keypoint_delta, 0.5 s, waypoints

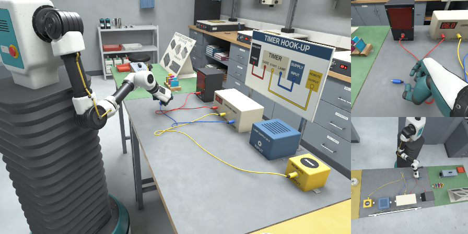R -68 525 1197, -17 81 56, 98 15 9, 12, tips 17 28 106, 17 67 108, 7 43 74, -10 40 66, -21 40 59. Base. Camera 567, 1 46 89, 100 -1 0

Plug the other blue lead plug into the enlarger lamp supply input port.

R490521549506523464513514478t499499500i500500500m500501499r500500500l499500499 B500500500
